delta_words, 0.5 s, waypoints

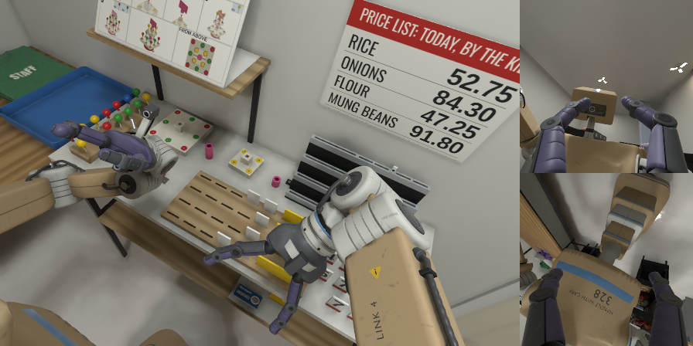R 30 466 135, -60 75 -29, 74 37 -56, 126, tips 0 -74 146, 0 74 147. L -184 277 251, -10 -78 -62, -91 -18 37, 46, tips 0 31 146, 0 -31 147. Base. Camera 1617, 9 77 63, 99 -12 0

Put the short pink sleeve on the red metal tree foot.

R right 0 L right 109 down 98 near 38 tipaway 15 cw 20 tipleft 75 close 1t500500500i500500500
